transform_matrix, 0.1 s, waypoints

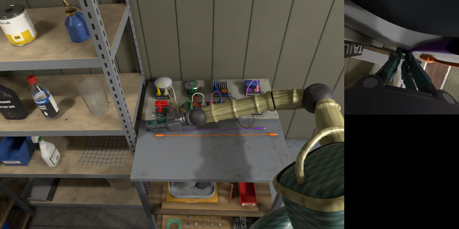R 796 309 849, 21 93 -31, -97 22 -1, 10. Base. Camera -71 274 1845, 68 -5 -73, -17 -98 -9
matrix: -0.059 -0.975 0.214 0.796 -0.300 0.222 0.928 0.309 -0.952 -0.010 -0.306 0.849; gripper: 0.010
base: 0.000 0.000 0.000

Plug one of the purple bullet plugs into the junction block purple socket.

matrix: -0.066 -0.982 0.176 0.791 -0.391 0.188 0.901 0.279 -0.918 -0.009 -0.396 0.919; gripper: 0.000
base: 0.000 0.000 0.001
